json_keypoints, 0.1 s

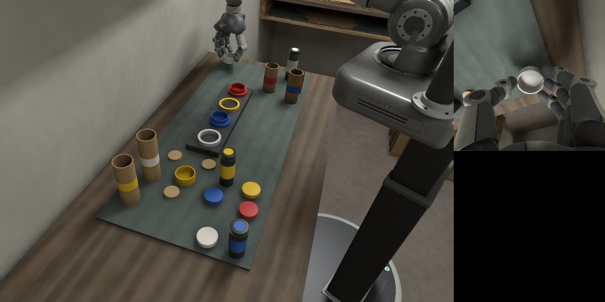R 751 -160 74, 1 0 -100, 100 -7 1, 52, tips 0 -36 176, 30 31 177, 0 39 179, -30 31 177. Base. Camera -109 875 720, 47 -58 -67, -75 -67 5
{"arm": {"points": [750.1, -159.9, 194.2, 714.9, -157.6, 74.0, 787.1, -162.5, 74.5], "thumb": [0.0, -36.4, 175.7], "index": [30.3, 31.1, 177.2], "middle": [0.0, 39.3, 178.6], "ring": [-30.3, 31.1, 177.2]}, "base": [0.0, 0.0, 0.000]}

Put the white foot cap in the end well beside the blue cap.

{"arm": {"points": [724.4, -118.2, 209.6, 696.1, -116.7, 89.5, 753.6, -120.5, 89.7], "thumb": [0.0, -30.1, 174.6], "index": [30.3, 30.4, 177.2], "middle": [0.0, 29.1, 177.0], "ring": [-30.3, 30.4, 177.2]}}
